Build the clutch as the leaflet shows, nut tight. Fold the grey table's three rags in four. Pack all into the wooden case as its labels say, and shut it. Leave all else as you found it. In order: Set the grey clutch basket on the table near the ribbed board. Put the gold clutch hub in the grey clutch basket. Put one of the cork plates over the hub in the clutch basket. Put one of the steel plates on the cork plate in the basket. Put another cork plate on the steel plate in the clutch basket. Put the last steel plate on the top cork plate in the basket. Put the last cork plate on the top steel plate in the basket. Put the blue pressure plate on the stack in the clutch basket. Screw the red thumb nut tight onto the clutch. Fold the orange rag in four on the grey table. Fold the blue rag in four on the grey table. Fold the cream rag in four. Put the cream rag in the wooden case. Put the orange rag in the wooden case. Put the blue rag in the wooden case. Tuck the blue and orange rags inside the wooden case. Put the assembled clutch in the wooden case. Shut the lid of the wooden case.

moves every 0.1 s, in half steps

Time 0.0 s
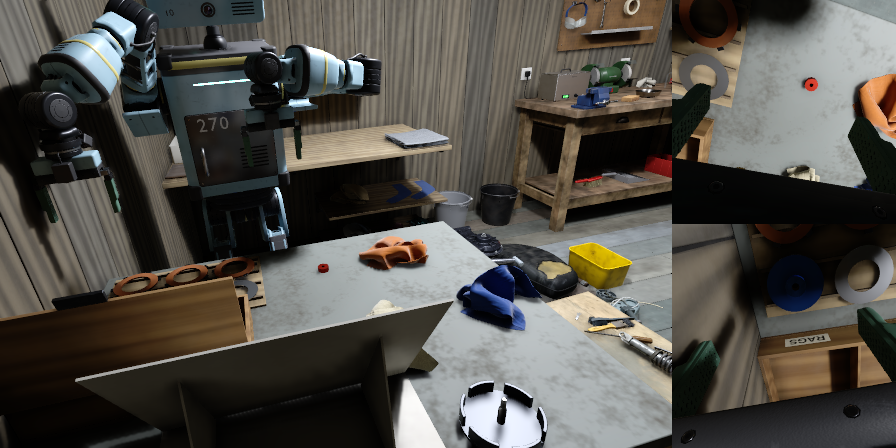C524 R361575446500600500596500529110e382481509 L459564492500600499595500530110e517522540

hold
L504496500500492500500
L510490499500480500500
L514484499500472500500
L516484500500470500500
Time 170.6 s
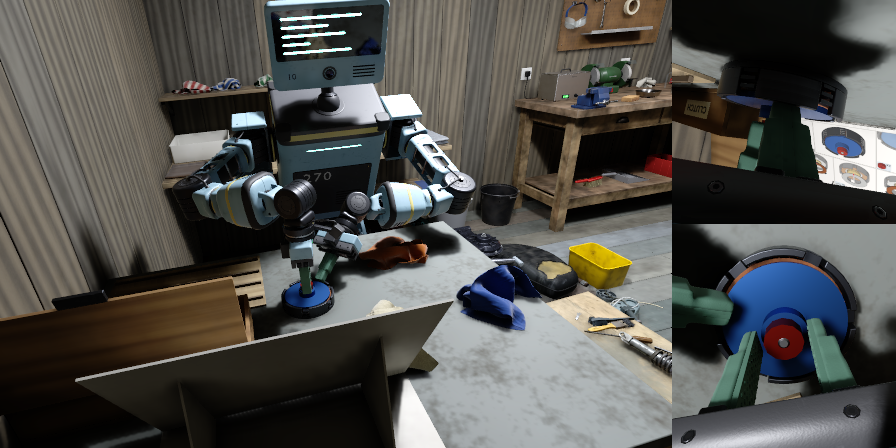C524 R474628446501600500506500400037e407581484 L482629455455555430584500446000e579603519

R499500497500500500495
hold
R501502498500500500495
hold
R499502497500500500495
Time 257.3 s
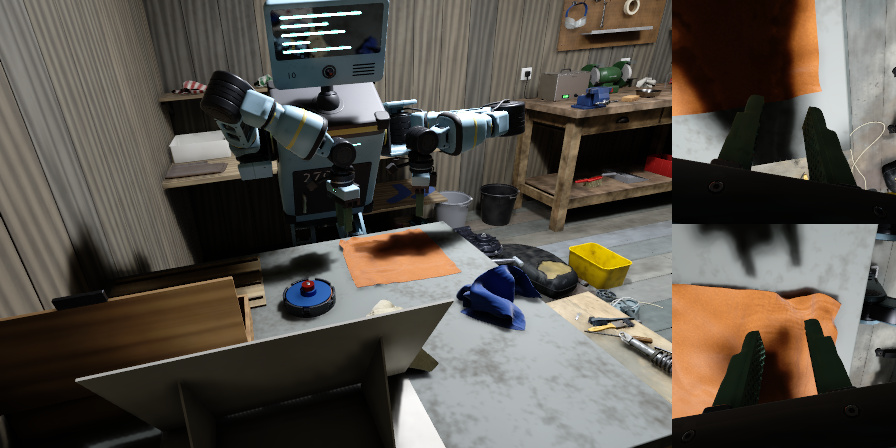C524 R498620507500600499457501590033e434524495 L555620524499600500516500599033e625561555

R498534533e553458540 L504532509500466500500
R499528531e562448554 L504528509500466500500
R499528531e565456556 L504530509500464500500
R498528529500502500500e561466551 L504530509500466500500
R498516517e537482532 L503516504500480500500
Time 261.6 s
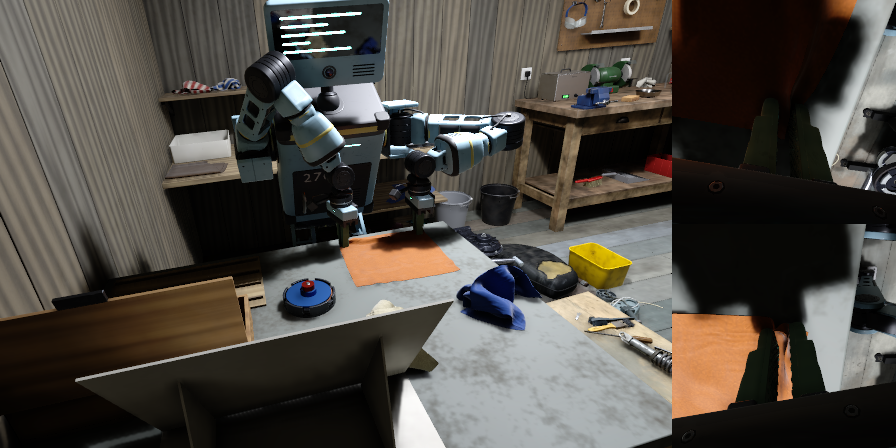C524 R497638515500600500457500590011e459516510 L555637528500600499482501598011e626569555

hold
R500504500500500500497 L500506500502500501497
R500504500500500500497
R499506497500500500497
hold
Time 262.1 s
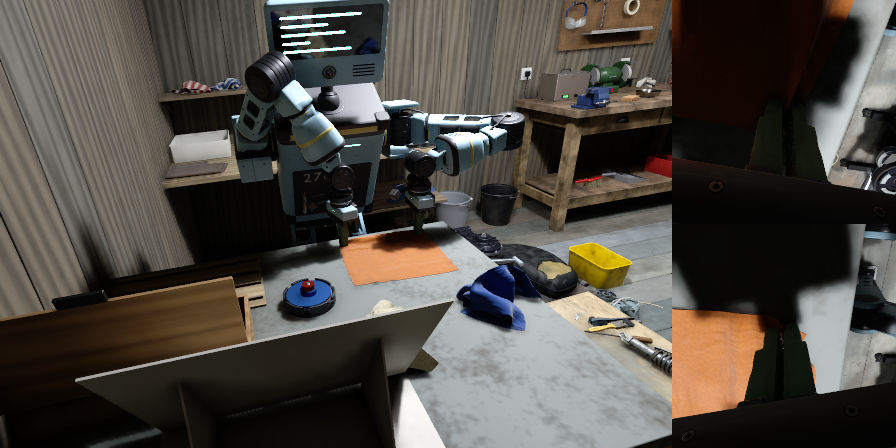C524 R497638515500600500457500590002e459516510 L555637528499600500482500598006e626569555

L501506503500500500495
R500504500
hold
hold
R498506499
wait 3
R500504500
hold
hold
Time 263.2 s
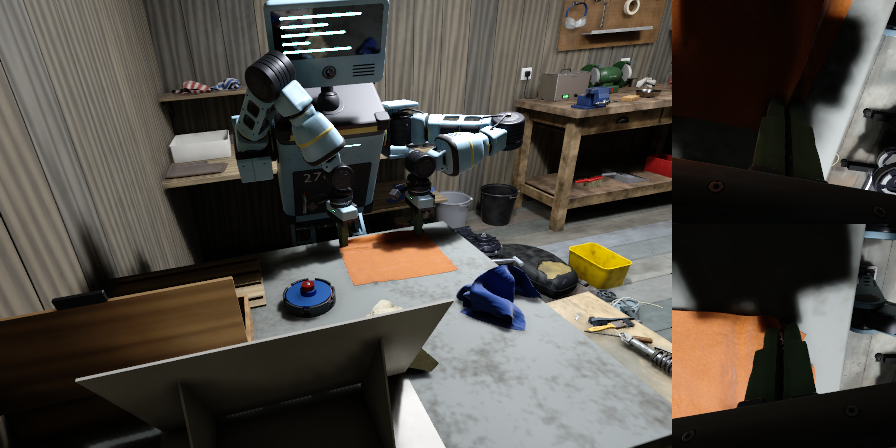C524 R497638515500600500457500590002e459516510 L555637528499600499482501598002e626569555

R501492494 L501494498
R501482489 L501482494
R502474488 L501474489
R502472488 L502470488
R504466480500504500500 L503466481
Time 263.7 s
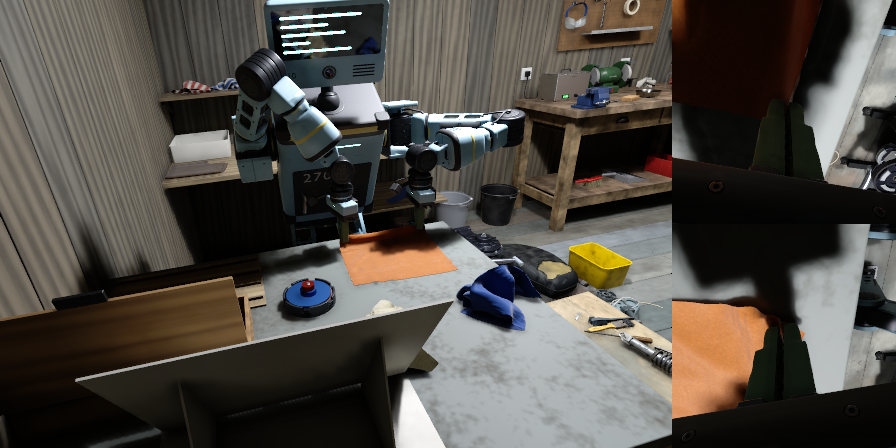C524 R497632512500600500458500591002e454514509 L555631525499600500481500598002e626567555

R505462473500506500500 L505464473
R506462469500508500500 L506464469
R507462467500508500500 L507462467
R507462467502508501500e466502486 L507460467
R507464467502506501500e464512478 L507464467
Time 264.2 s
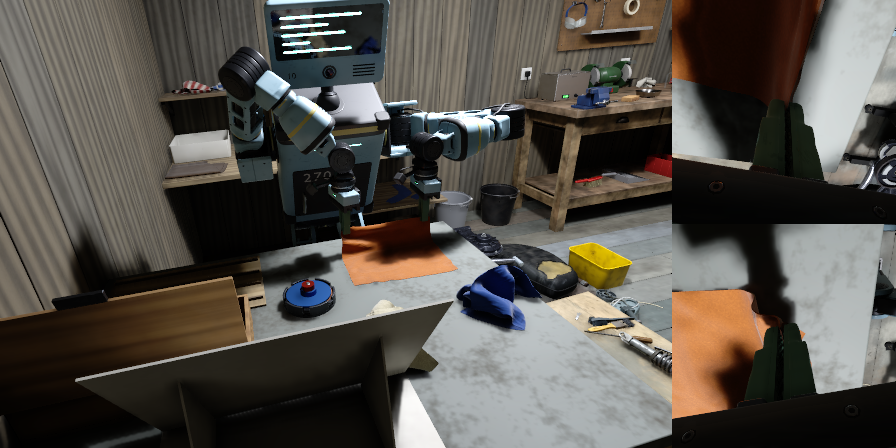C524 R498622504500600500463500593002e444513506 L557622518499600500482500598002e625563554

R507470463500508500500e464520474 L505472462
R509478459500508500500e470526472 L507478458
R510480457499508502500e474528472 L507480458
R509482459499508502500e482528474 L509482459e490484485
R509482459500508500500e486518483 L509482459
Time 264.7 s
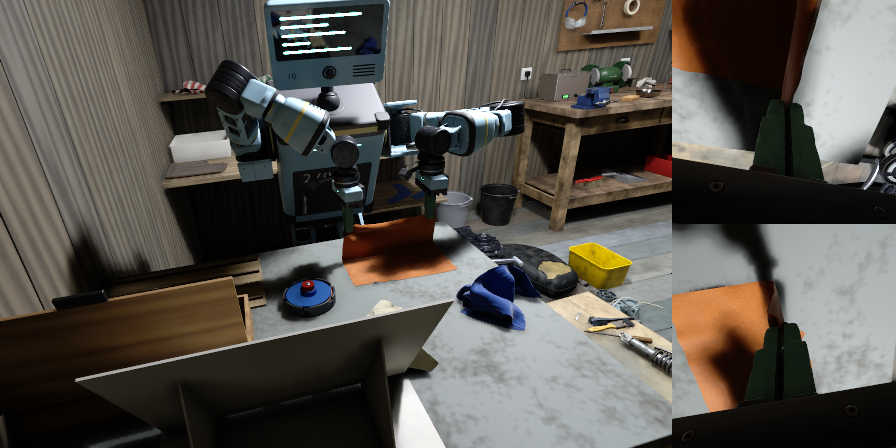C524 R501615492499600500471499596002e436519499 L559615506499600500482500598002e623559550

R509484459498508499500e493510492 L507484458
R509496459498508499500e500512491 L507496458
R509508459500510500500e506516489 L509508459
R509514459500510500500 L509514459
R507512463500508500500 L507514463
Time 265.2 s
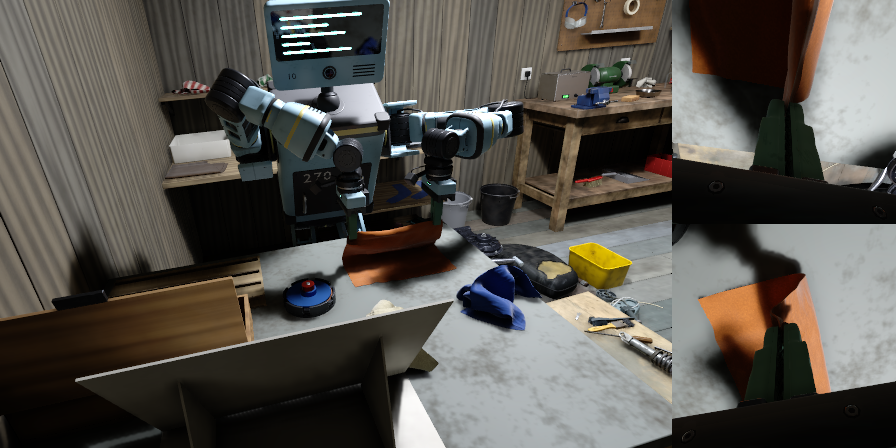C524 R503616482499600500478500598002e437524496 L561615496499600500482500598002e620559546

R504508477 L504508477
R501504494500502500500
L500500500498500499500
hold
hold
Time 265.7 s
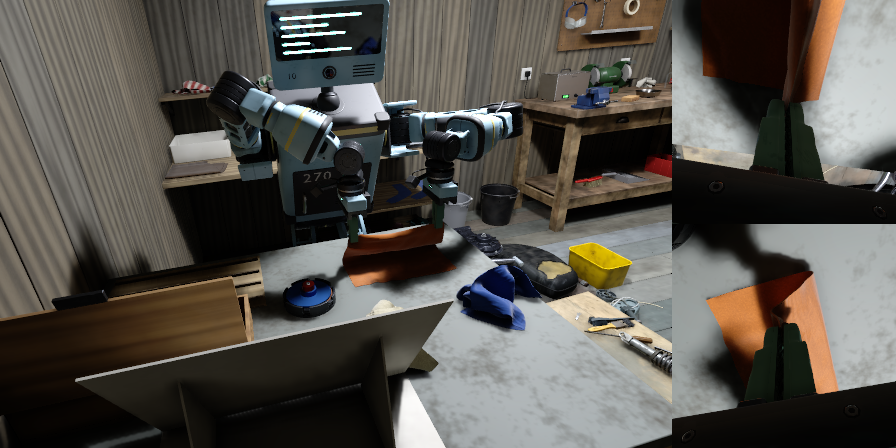C524 R503617480499600500480500598002e437525495 L561616493500600499481501598002e619559544

R500512491506500501500 L501510489508498502500
R501522482514498503500 L504520480516496504500
R501528478518498505500 L505526473519496506500
R500526479518498505500 L506526476518496505500
R501524482518496505500 L505524478518496505500
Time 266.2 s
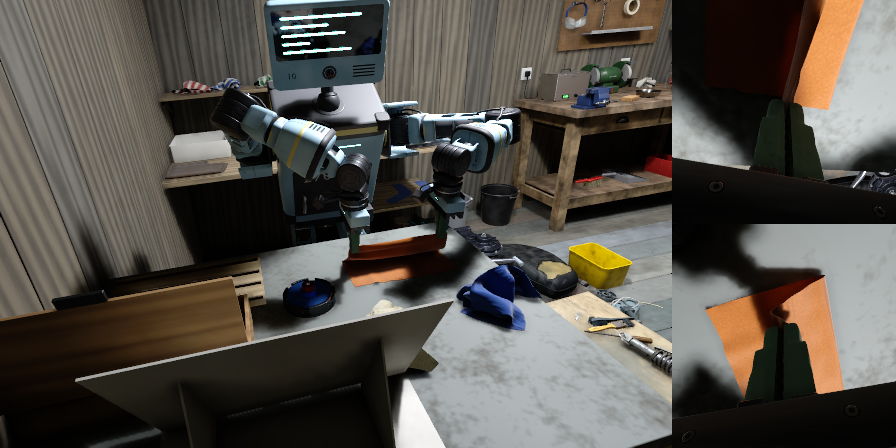C524 R503622475496599514479486597002e439534491 L563622488495599514479486597002e616562539

R502524480518496505500 L504524475519496503500
R504530477519498506500 L504528475520496504500
R506534476521500507500 L506534476521498507500
R506534476521500507500 L508536477521500507500
R507534479519498506500 L505534478519500506500
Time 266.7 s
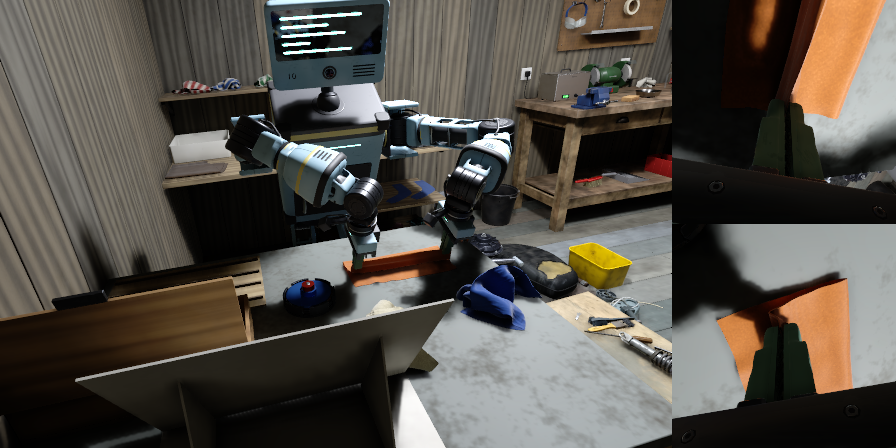C524 R504630469490594532479466592002e446549486 L564630481490594533478466591002e609568531

R503528486511498504500 L503528486512500502500
R502522492 L502522492
R500518496500500500500 L502518496
R501518498 L502516496
R499512497 L500512496
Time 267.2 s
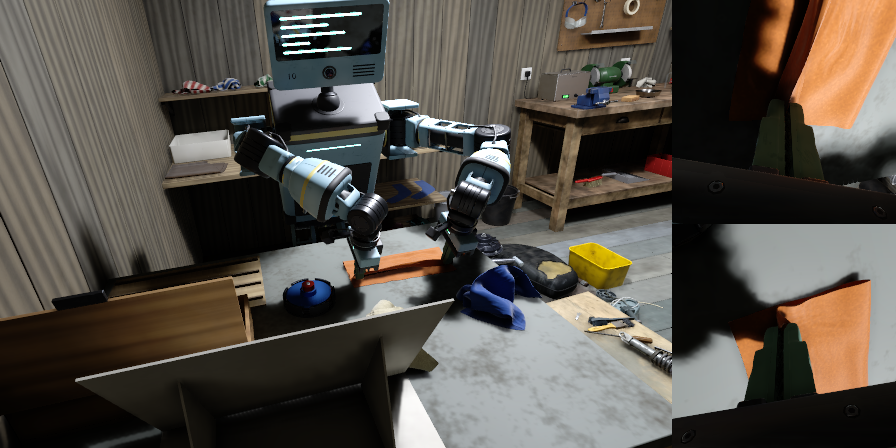C524 R505636467489593536478463590002e450556486 L565635480489593536478463590002e605572527

R499504497
L500500500
R500500500
R500500500500500500520 L500500500502498501520
R502496496 L502496496
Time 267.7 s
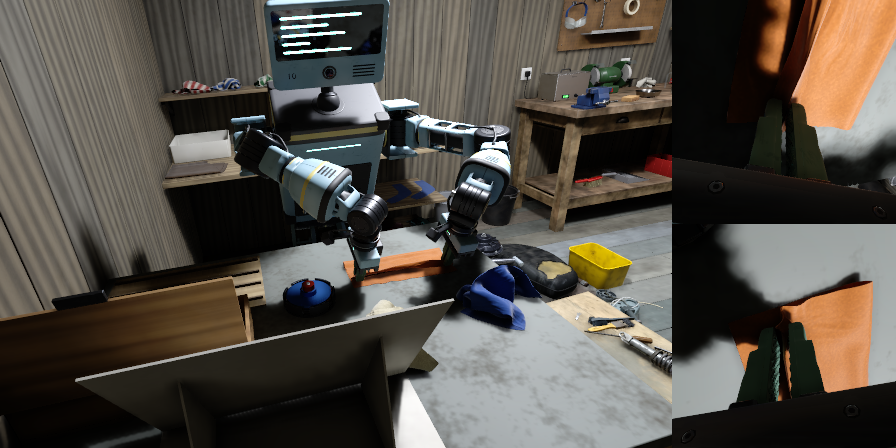C524 R504636467489593535478463590017e450557486 L565636479488592536478462590013e605572527

R501490494500500500536 L503490495500500500540
R504484493 L502484492
R503480490500500500513 L503482490500500500515
R503476490 L503478490e494482494
R501476494 L501476494
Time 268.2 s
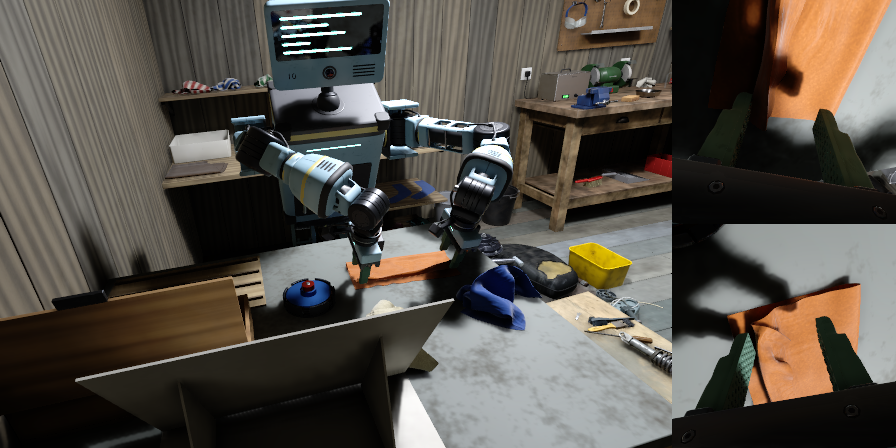C524 R505631465489593535478463590050e451556486 L566631477488592536478462590050e604570526

R502476496 L500474496
R502478496 L502476496
R501486498 L502486496
hold
hold
hold
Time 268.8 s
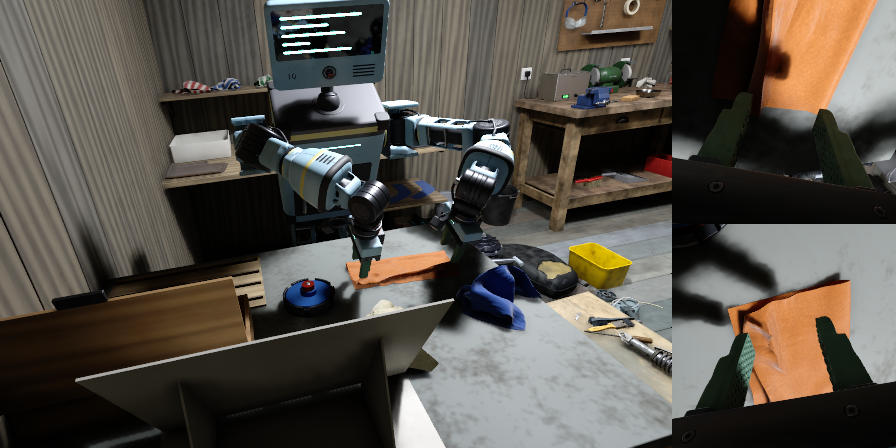C524 R505627464489593535478463590050e451554487 L566627476488592536478462590050e603567526

R496504516490502497491 L496504516490504497491
R492508535481504494500 L491508529479506493500
R489506544476504494500 L491506538474504493500
R489506544474504493500 L489506537474504493500
R490506543474504493500 L491508534476506494500
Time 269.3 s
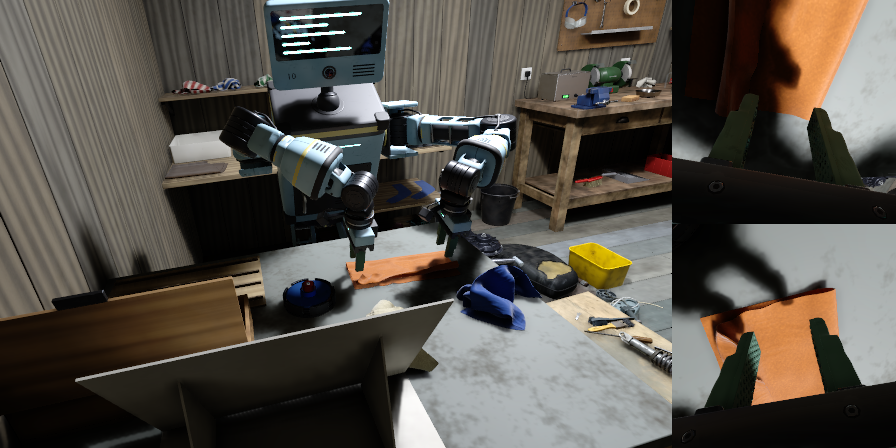C524 R504629472494598520479480596041e442543488 L564628483495598520480479596041e611566534

R490508543477504492500 L491508534476506494500
R490506543477504492500 L490506535476506494500
R490506540479504493500e504446527 L491506534478506495500
R493504526486502497500 L493504521486502497500
hold
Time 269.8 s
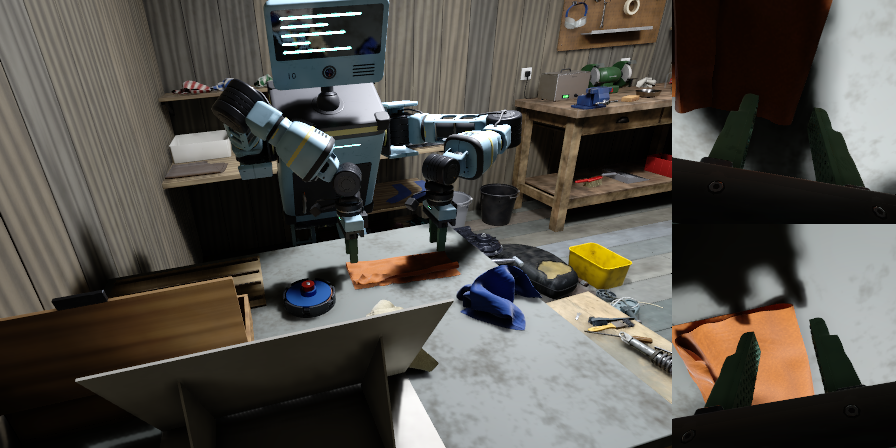C524 R501631483500600500482500598041e441529493 L561630492500600500484500599041e618565542

R498500499 L501500498500500500500
L501500498
R500502500 L500502500
R502512501 L500512500
R500524500 L500524500
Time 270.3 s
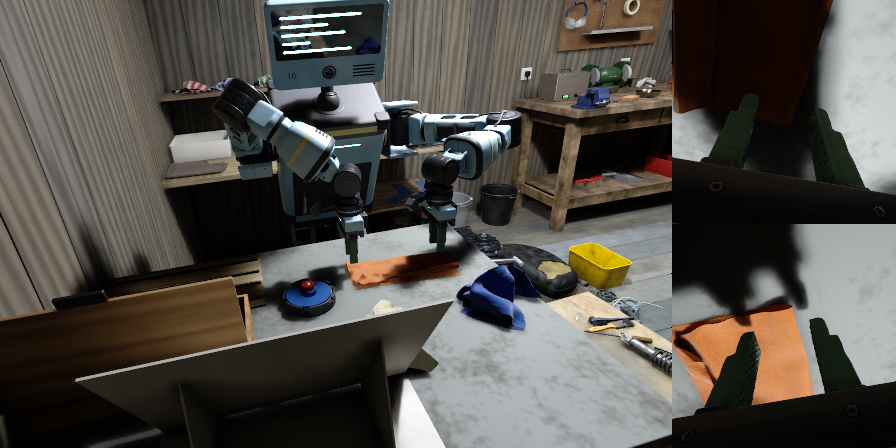C524 R501632483500600500482500598041e441530493 L561631491500600500484500599041e618566542

R500530500501500498500 L500530500
R501530503 L502530501
R499520502 L502518501
hold
hold
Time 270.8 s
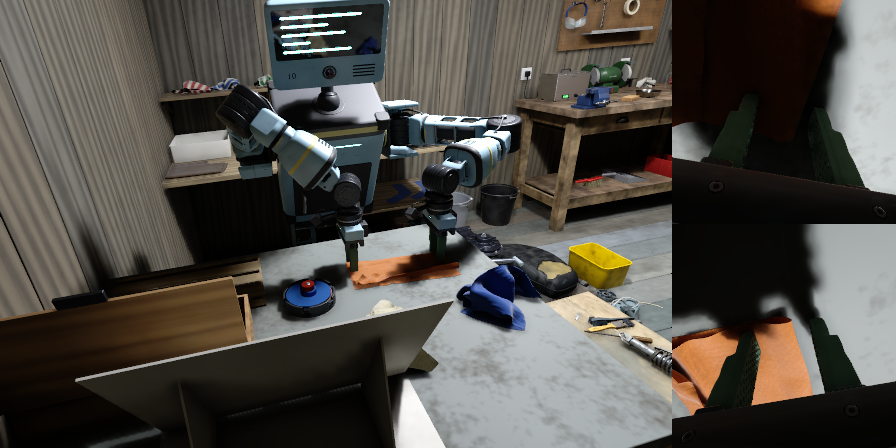C524 R501637483501600500482500598041e443533492 L561637491500600500484500599041e618568541

hold
L500502500
R500504500 L500504500
R500506500 L500506500
R500506500 L500508500
R500508500 L500508500
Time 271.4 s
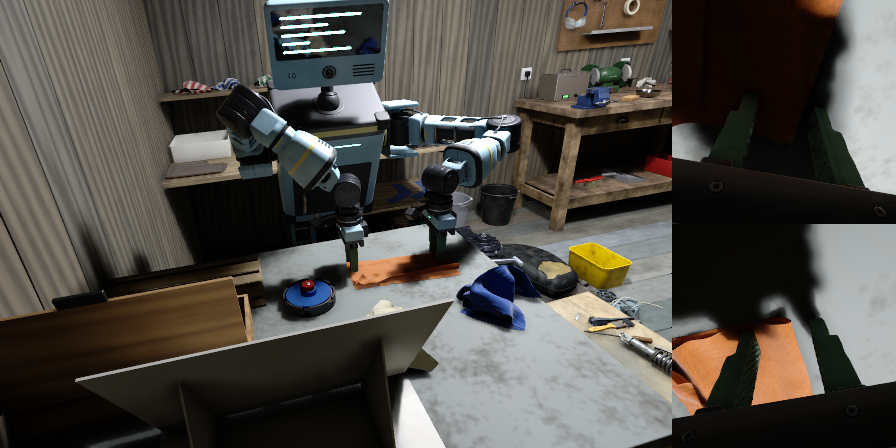C524 R501638483501600500482500598041e443533492 L561637491500600500484500599041e618569541

hold
R500506500502500501493 L500508500502500501493
hold
hold
hold
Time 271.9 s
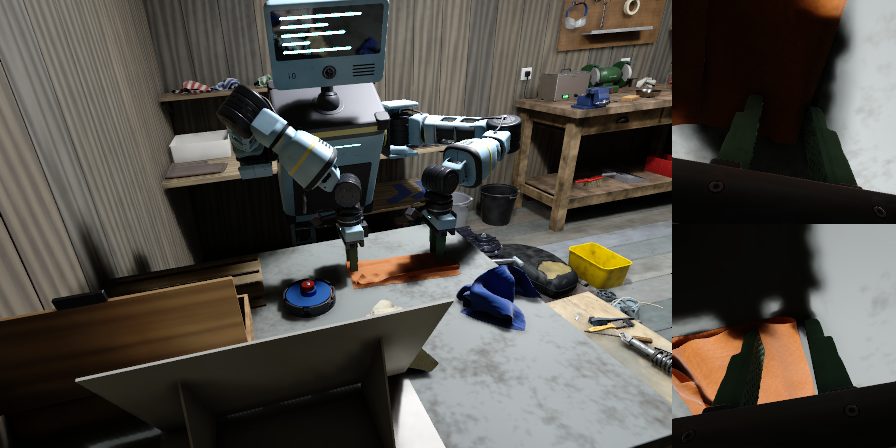C524 R501638483500600500482500598034e443533492 L561637491500600499484501599034e618569541

R499506502502498501493 L499506502502500501493
hold
hold
L501508503
R501508503503500499492 L501508503502500501492
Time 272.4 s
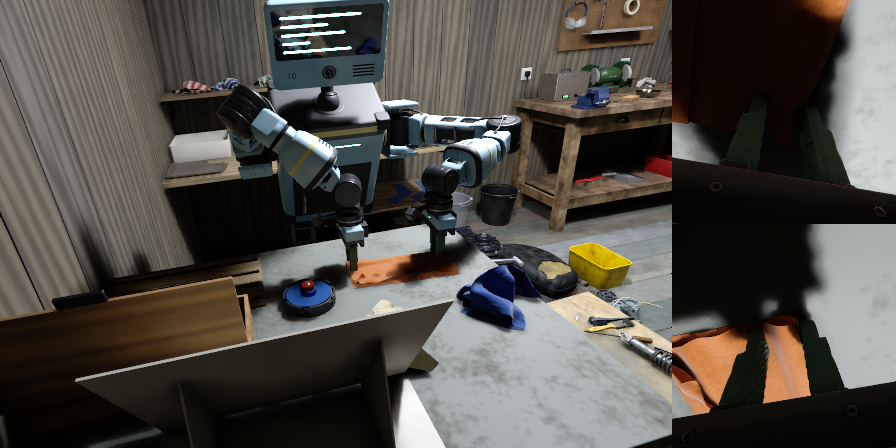C524 R501638483500600500482500598020e443533492 L561637491500600499484501599021e618569541

hold
R499506502502500501500
hold
R499506502502500501493 L501506503502500501493
hold
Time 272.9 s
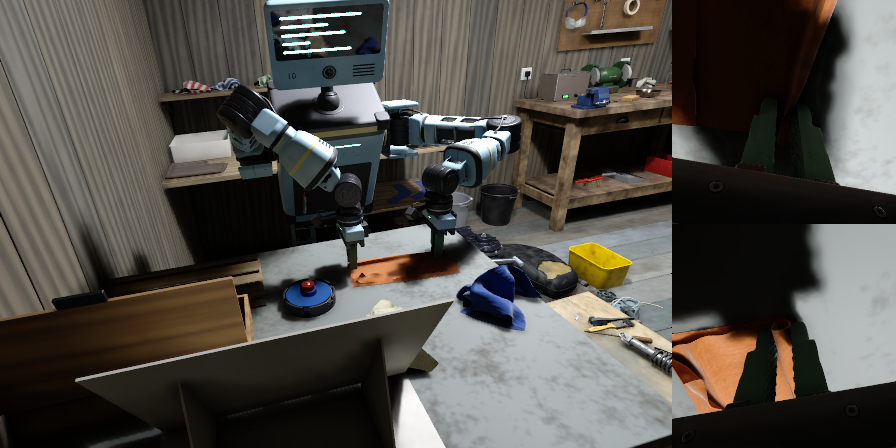C524 R501638483500600500482500598013e443533492 L561637491500600499484501599013e618569542

R499508502
L500508500
R499506502502500501495 L502508501503500499495
hold
hold
L502506501
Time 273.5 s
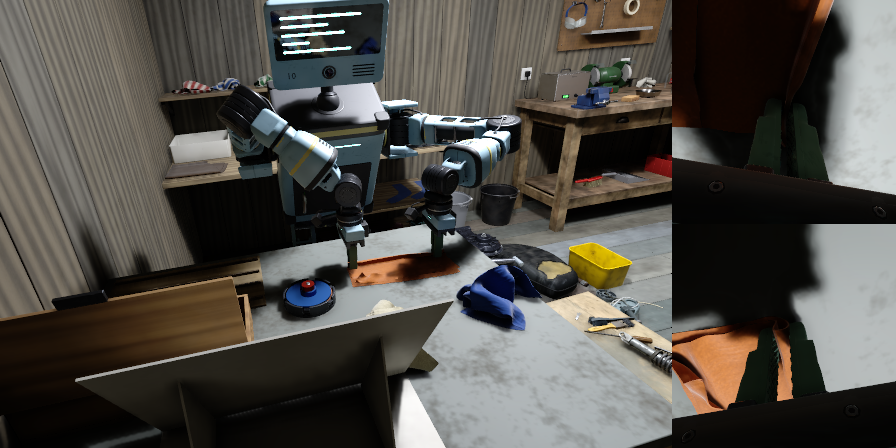C524 R502638483500600500482500598011e443533492 L561637491500600500484500599007e618569541

R498508499500500500495
L502508501500500500495
R498506499502500501495
R498506499502500501495
R498508499 L503506499
hold
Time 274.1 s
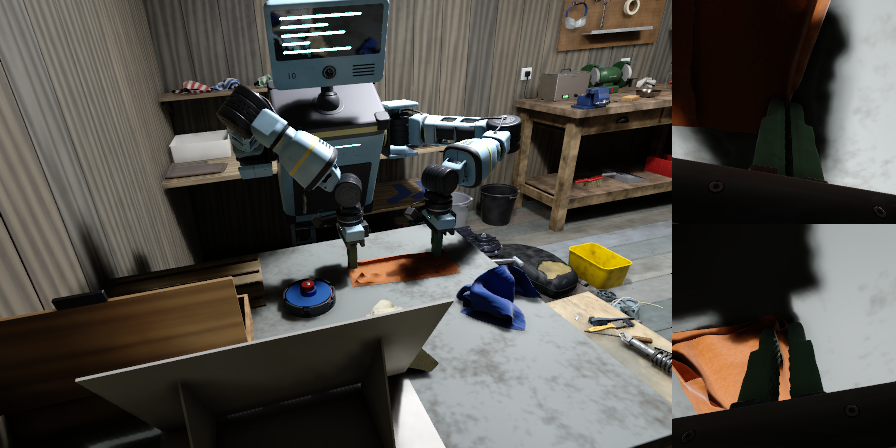C524 R502638483500600500482500598009e443533492 L561637491500600499484501599002e618569542

L503508499
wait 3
R499488493 L504488493
R500468488 L507470488
R501456485 L503458486
R500454487 L504454489
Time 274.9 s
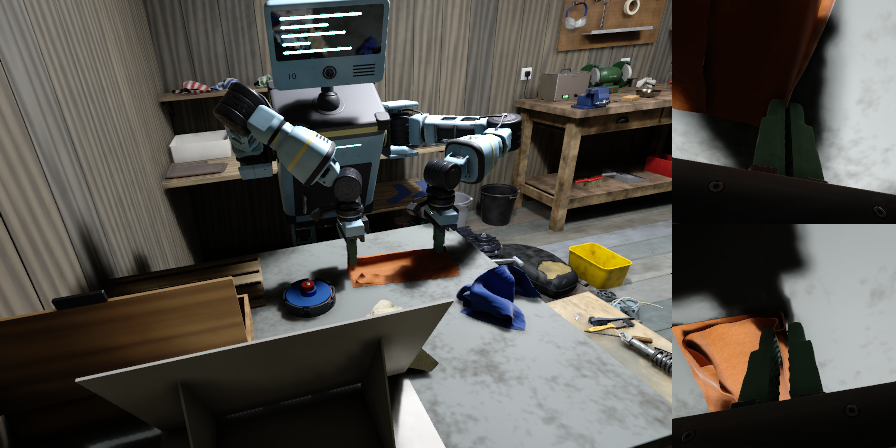C524 R502634481500600501482499598009e441531492 L562633490500600500484500599002e618567541

R503454486 L505454487503500499500
R504456484 L504456484
R505452478 L504452477
R505448471 L505448471
R507446467 L508446465e489470487
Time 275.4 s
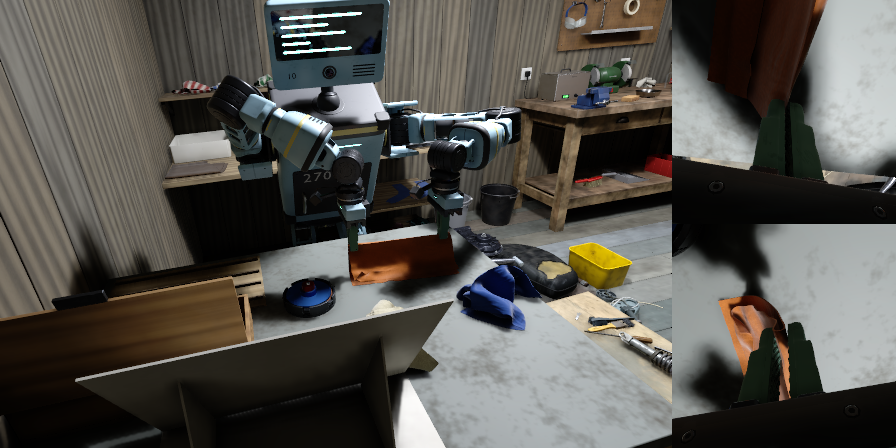C524 R503619475500600501482499598009e437527494 L563619484500600501484499599002e616562539

R508448465499500502500 L508448465
R508446465 L508446465
R507446467 L508446465
R505448471 L506446469498500499500
R504450475e496500500 L503450474
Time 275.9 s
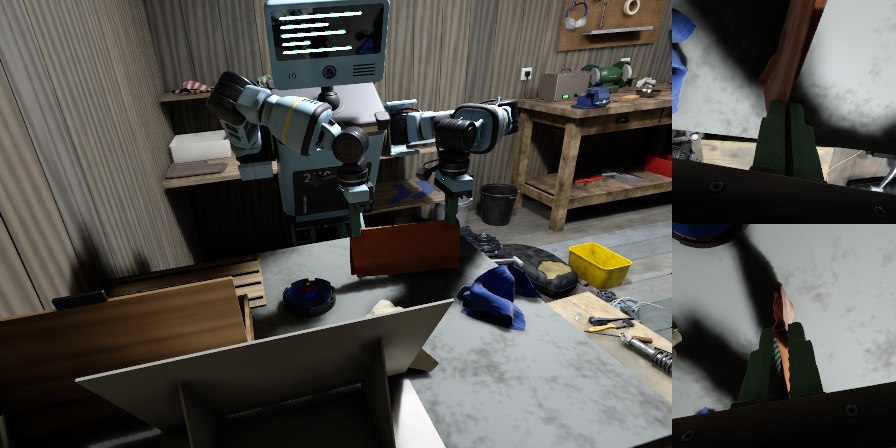C524 R504605467500600500482500598009e437525495 L565604475500600501484499599002e611555536

R505448478e496506495 L504448477
R503452479e499504497 L503452479
R503470486 L503470486
hold
hold
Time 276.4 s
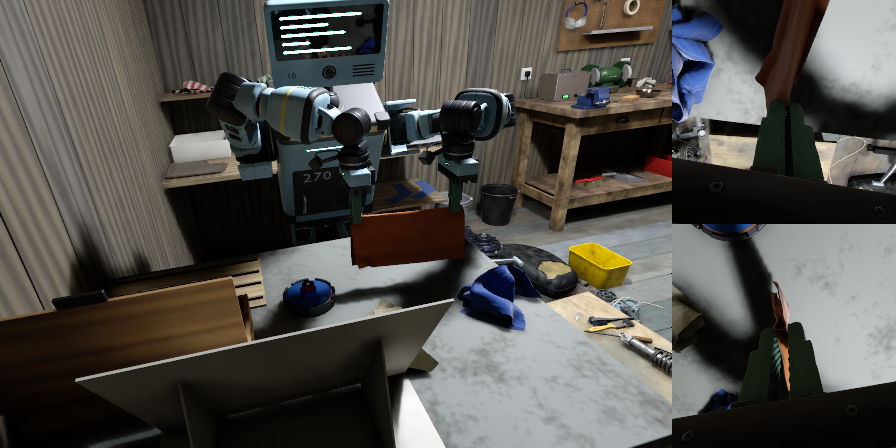C524 R505595462499600500482500598009e437526495 L566595471500600501484499599002e608551533

hold
hold
hold
hold
hold
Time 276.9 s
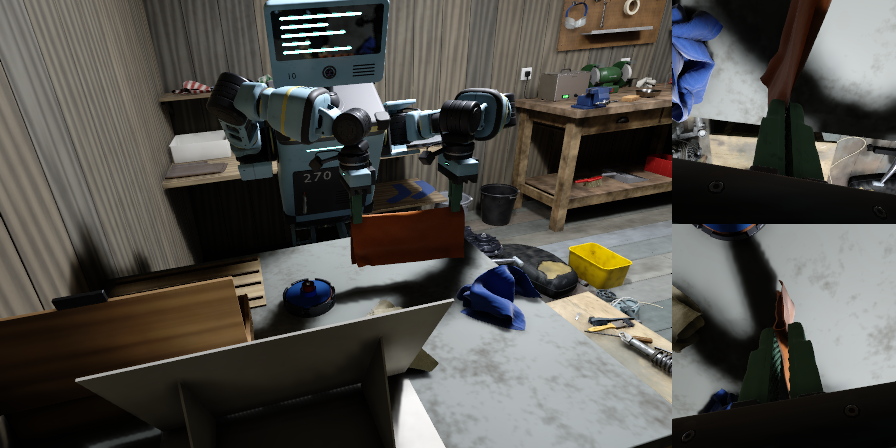C524 R505595462499600500482500598009e437526495 L566595471500600500484500599002e608551533

hold
hold
hold
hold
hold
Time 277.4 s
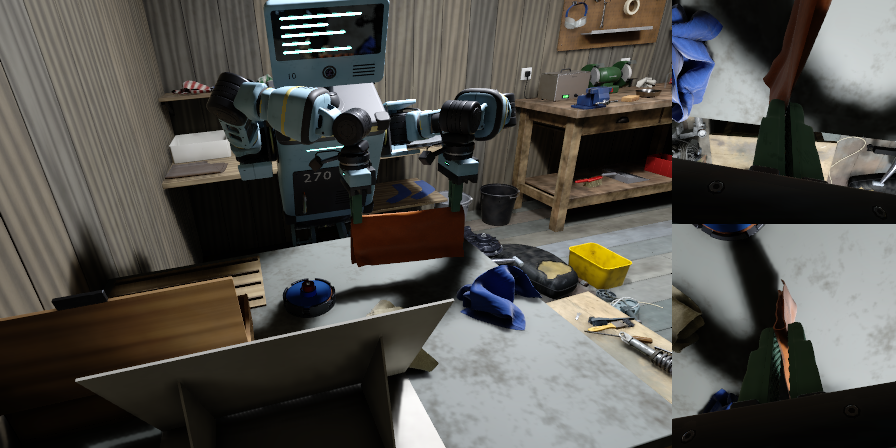C524 R505595462500600500482500598009e437526495 L566595471500600500484500599002e608551533

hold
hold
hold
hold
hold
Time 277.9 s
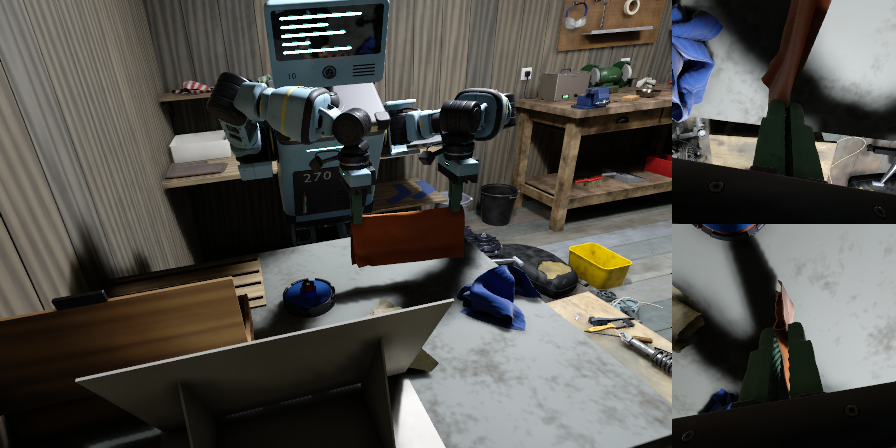C524 R505595462500600500482500598009e437526495 L566595471500600500484500599002e608551533

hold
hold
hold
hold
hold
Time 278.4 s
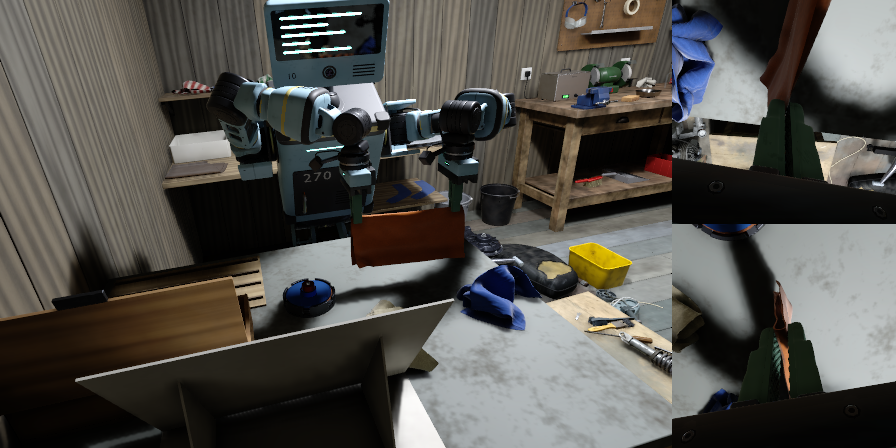C524 R505595462500600500482500598009e437526495 L566595471500600500484500599002e608551533

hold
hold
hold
R494500528 L493498530
R488498560 L488498560
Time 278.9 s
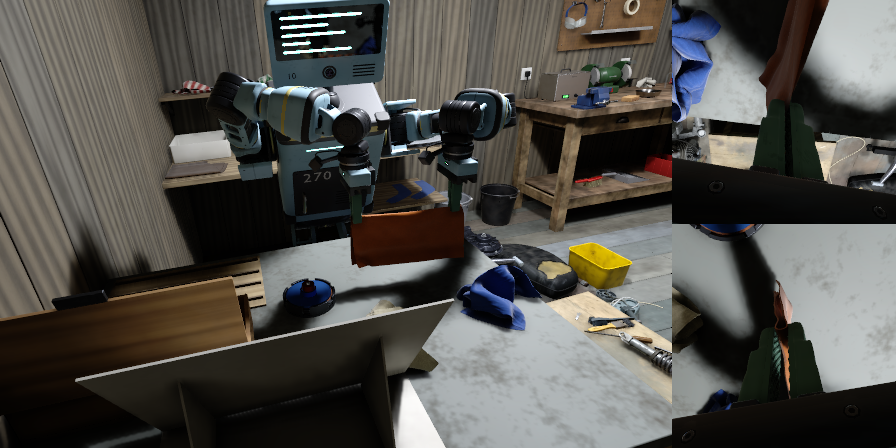C524 R505595463499600500482500598009e436525495 L565595472500600501484500599002e609551535

R485496574 L487496575
R487496575 L487496575e531494540
R488498573 L488498573502500501500e526492537
R487498570 L487500570
R486500572 L486498572
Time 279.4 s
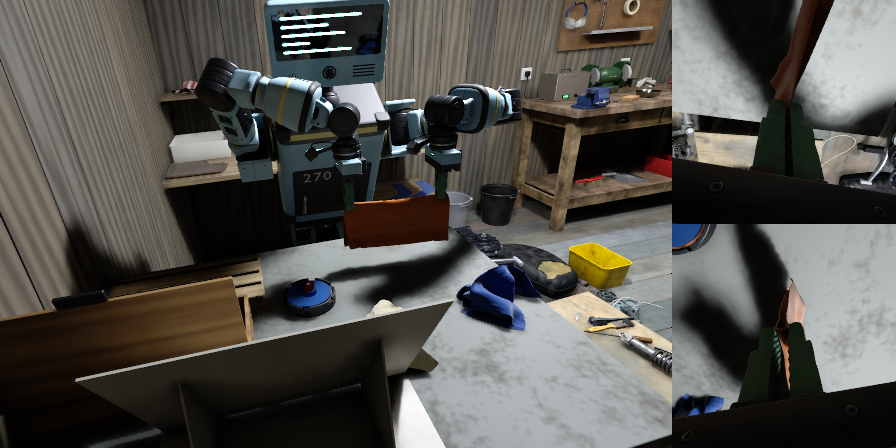C524 R501595484500600500482500598009e430517500 L561594493500600500484500599002e617550544

R487500566501502498500 L486500568
R493512537 L493514537
R499528506 L500526504
R502536488 L502536488
R504534484 L504536484
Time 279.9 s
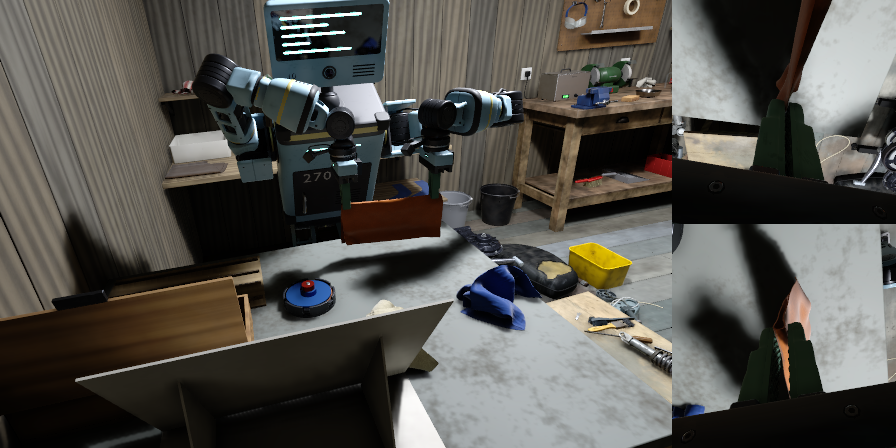C524 R500598492500600500483500598009e429516501 L560598501500600500484500599002e620553547

R505526478 L504526480
R506518469 L506516469
R507514463 L507512463e492500486
R508512461 L508514461e492500486
R507512463 L507514463e492500486
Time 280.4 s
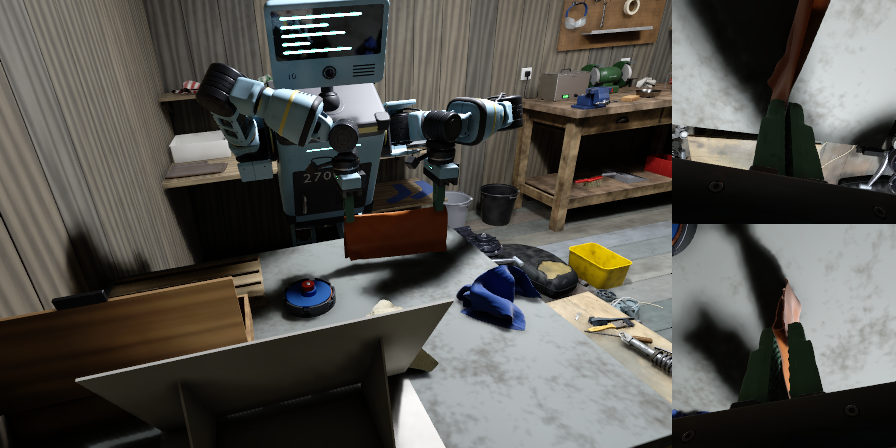C524 R501605484500600500483500598009e431521497 L562604492500600501484499599002e618554544

R507512463 L507514463e489506483
R507514463 L505512462
R508514465 L506512464
R505508478 L505506478
L501504494
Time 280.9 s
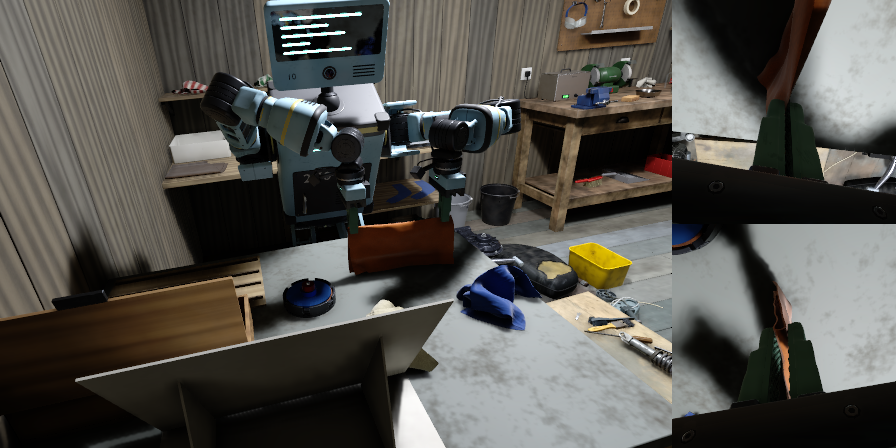C524 R503608475500600500483500598009e434526495 L563607483500600501484499599002e615556540

hold
hold
hold
hold
hold
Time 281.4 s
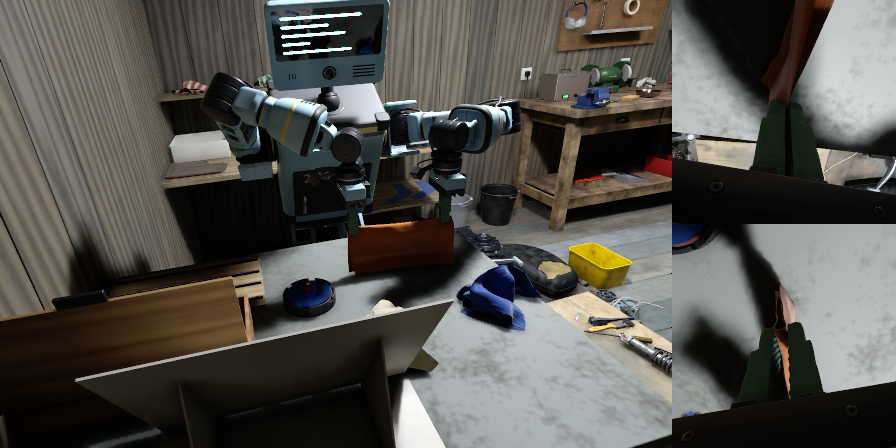C524 R503608475500600500483500598009e434525495 L563607483500600500484500599002e615556539

hold
hold
hold
hold
hold
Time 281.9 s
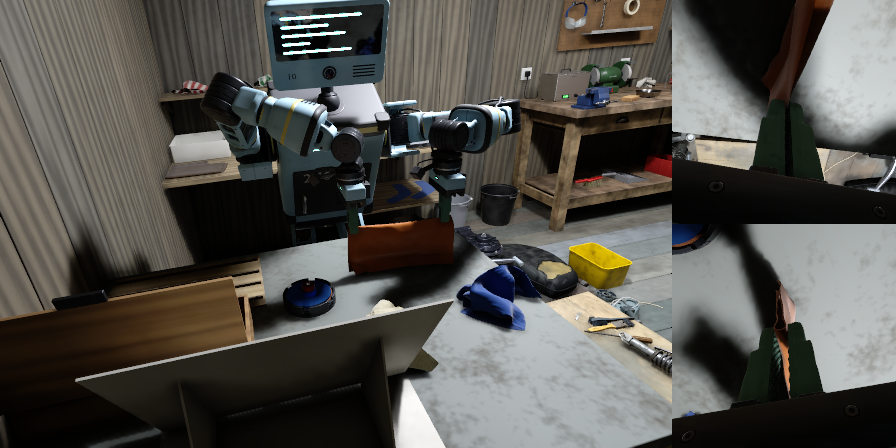C524 R503608475500600500483500598009e434525495 L563607483500600500484500599002e615556539

R503506490500498500500 L502506492
R505512482 L505514482497500501500
R505516478 L506518476
R505516478 L506516476
R504514477 L503514479
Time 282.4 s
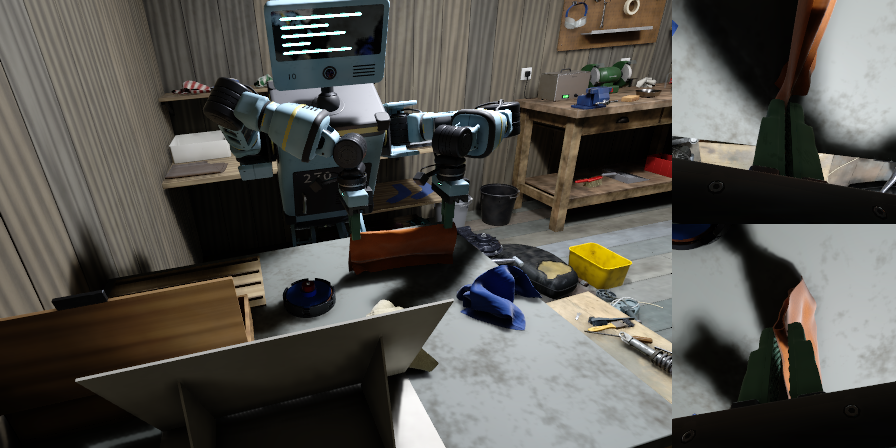C524 R504611471500600500482500598009e435529493 L564610479500600499484500599002e614558538

R504512477 L503512479
R504512475 L504512477
R505512478 L504512475
R505512478 L504512475
R504510480 L503512479
